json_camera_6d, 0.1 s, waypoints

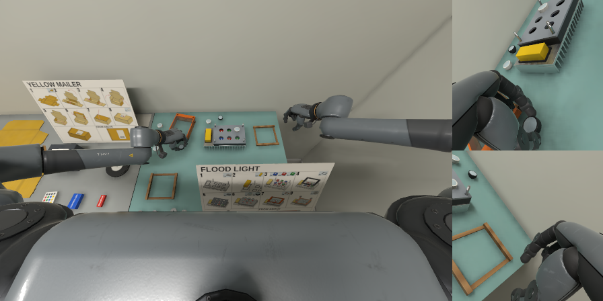R 302 -124 700, 1 46 89, -41 -81 43, 22, tips 17 20 123, 26 73 125, 6 44 75, -13 40 66. L -224 -21 746, -1 46 89, -63 69 -36, 9, tips 16 -28 123, 25 -64 125, 6 -44 66, -13 -41 58. Base. Head 0 62. Camera 686, 0 -47 -88
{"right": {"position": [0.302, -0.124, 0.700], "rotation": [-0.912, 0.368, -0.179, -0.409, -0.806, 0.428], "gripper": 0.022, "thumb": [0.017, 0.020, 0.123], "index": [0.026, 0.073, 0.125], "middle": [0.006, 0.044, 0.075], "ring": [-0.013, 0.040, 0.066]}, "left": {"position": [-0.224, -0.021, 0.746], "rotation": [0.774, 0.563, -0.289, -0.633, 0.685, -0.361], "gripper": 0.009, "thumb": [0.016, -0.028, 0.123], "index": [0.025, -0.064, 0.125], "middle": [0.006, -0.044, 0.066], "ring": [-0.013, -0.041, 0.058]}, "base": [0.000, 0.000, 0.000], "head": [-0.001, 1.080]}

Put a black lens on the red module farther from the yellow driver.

{"right": {"position": [0.302, -0.123, 0.699], "rotation": [-0.908, 0.377, -0.183, -0.419, -0.800, 0.429], "gripper": 0.021, "thumb": [0.017, 0.020, 0.123], "index": [0.026, 0.074, 0.125], "middle": [0.006, 0.044, 0.073], "ring": [-0.013, 0.041, 0.066]}, "left": {"position": [-0.204, -0.044, 0.708], "rotation": [0.774, 0.561, -0.295, -0.634, 0.681, -0.367], "gripper": 0.000, "thumb": [0.019, -0.040, 0.120], "index": [0.024, -0.053, 0.121], "middle": [0.006, -0.044, 0.064], "ring": [-0.013, -0.042, 0.058]}, "base": [0.000, 0.000, 0.000], "head": [-0.002, 1.079]}
